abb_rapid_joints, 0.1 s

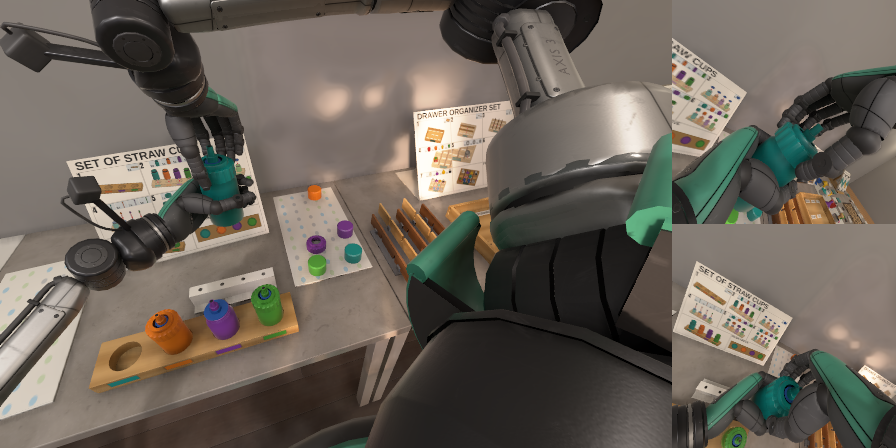R joints 128 46 -112 115 81 -91 101, 461 -174 388, -2 3 -100, 81 -59 -3, 57, tips 14 11 124, 21 82 126, 4 84 126, -13 78 122, -28 79 109. L joints 51 15 -63 87 111 -23 29, 442 -216 337, -44 -90 -5, -90 44 0, 10, tips 15 -26 123, 21 -58 124, 4 -45 119, -13 -50 120, -28 -63 108. Torso joints 389. Base. Head -44 42. Camera 67 -58 613, 52 -52 -68, -70 -72 1
T_ROB_R: MoveAbsJ [128.2,45.9,-111.8,115.2,80.6,-90.9,101.1], vmax, fine, tool0;
T_ROB_R: g_MoveTo 56.8;
T_ROB_R: Set_thumb [14.2,11.5,124.3];
T_ROB_R: Set_index [21.5,82.1,125.5];
T_ROB_R: Set_middle [3.6,84.5,125.6];
T_ROB_R: Set_ring [-12.9,78.0,122.1];
T_ROB_R: Set_little [-27.9,78.6,109.3];
T_ROB_L: MoveAbsJ [50.9,15.3,-63.2,86.8,111.2,-23.2,28.7], vmax, fine, tool0;
T_ROB_L: g_MoveTo 10.3;
T_ROB_L: Set_thumb [15.4,-26.2,122.6];
T_ROB_L: Set_index [21.0,-58.3,123.5];
T_ROB_L: Set_middle [4.2,-44.9,119.4];
T_ROB_L: Set_ring [-12.8,-50.3,119.9];
T_ROB_L: Set_little [-27.9,-62.9,107.7];
Set_torso [388.9];
Set_base [0.0,0.0,0.0];
Set_head [-44.3,42.5];

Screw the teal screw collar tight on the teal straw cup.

T_ROB_R: MoveAbsJ [127.4,54.7,-110.3,119.9,78.2,-80.2,81.1], vmax, fine, tool0;
T_ROB_R: g_MoveTo 67.7;
T_ROB_R: Set_thumb [15.2,5.5,124.3];
T_ROB_R: Set_index [21.4,87.1,125.5];
T_ROB_R: Set_middle [3.7,89.5,125.6];
T_ROB_R: Set_ring [-12.9,88.0,122.1];
T_ROB_R: Set_little [-26.9,87.6,109.3];
T_ROB_L: MoveAbsJ [49.9,13.4,-60.4,84.0,114.2,-29.1,23.8], vmax, fine, tool0;
T_ROB_L: g_MoveTo 0.0;
T_ROB_L: Set_thumb [16.3,-50.1,115.5];
T_ROB_L: Set_index [20.5,-48.5,120.7];
T_ROB_L: Set_middle [4.2,-44.6,119.3];
T_ROB_L: Set_ring [-12.2,-47.9,118.7];
T_ROB_L: Set_little [-26.3,-60.8,107.4];
Set_base [0.1,0.0,0.0];
Set_head [-44.2,42.5];
